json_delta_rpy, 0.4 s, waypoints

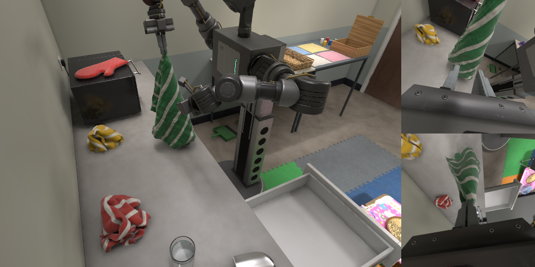R 489 70 1392, 0 34 -94, -100 -1 0, 2. L 484 274 1246, 4 -83 -56, -98 -15 15, 40. Camera 766 1016 1739, -33 -70 -63, -90 43 0

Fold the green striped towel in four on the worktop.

{"right": {"position": {"x": 0.2, "y": 4.7, "z": 20.5}, "rotation": {"roll": -3.2, "pitch": -0.3, "yaw": -0.2}, "grip": 0.00}, "left": {"position": {"x": -3.4, "y": 5.0, "z": -56.2}, "rotation": {"roll": -12.4, "pitch": -6.9, "yaw": -3.9}}}
